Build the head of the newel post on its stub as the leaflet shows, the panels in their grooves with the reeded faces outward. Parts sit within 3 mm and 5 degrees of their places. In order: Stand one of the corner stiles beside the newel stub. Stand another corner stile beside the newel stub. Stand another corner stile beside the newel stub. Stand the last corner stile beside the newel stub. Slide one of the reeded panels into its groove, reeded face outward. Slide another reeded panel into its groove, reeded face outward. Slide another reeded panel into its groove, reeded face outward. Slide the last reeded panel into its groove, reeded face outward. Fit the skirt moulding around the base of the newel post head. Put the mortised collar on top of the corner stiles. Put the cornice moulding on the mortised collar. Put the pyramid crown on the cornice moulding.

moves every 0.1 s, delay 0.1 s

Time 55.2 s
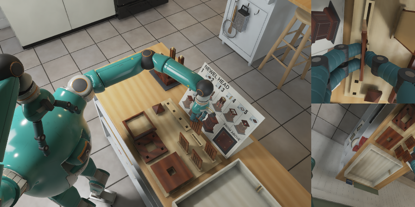C553 R429658343525597492534499594126t500425646i512574647m488574647e404636284 L548756421501600501423501436000t500508645i512491647m488491646e487700464

L488475556500477500500
L487476556500476500500
L487476557501476500500
L488477557501477500500
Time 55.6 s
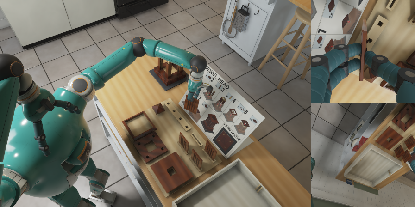C553 R429658343525597492534499594126t500425646i512574647m488574647e404636284 L543745445501600502450502414000t500508645i512491647m488491646e476694479

L488477557501477500500
L488478558501476500500
L488478558501476500500
L488479557501477500500
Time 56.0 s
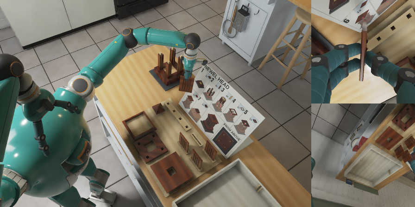C553 R429658343525597492534499594126t500425646i512574647m488574647e404636283 L537735470501600503484503401000t500508645i512491647m488491646e465689487

L488479557501477500500
L488480557501477500500
L489481555502477501500
L490484550502479501500
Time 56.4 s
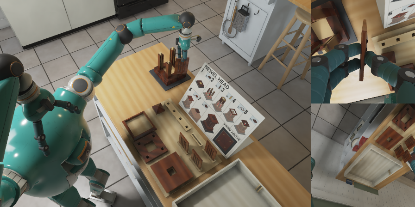C553 R429658343525597492534499594126t500425646i512574647m488574647e404636284 L531726495500600504519504402000t500508645i512491647m488491646e459687491

L492488543501482500500
L493491537501485500500
L494495530501488500500
L497503519501492500500
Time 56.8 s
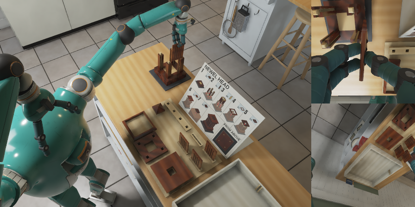C553 R429658344525597492534499594126t500425646i512574647m488574647e404636284 L527720515498600504546505411000t500508645i512491647m488491646e462687489

L499509509
L500508503501499500500
L500503501
hold
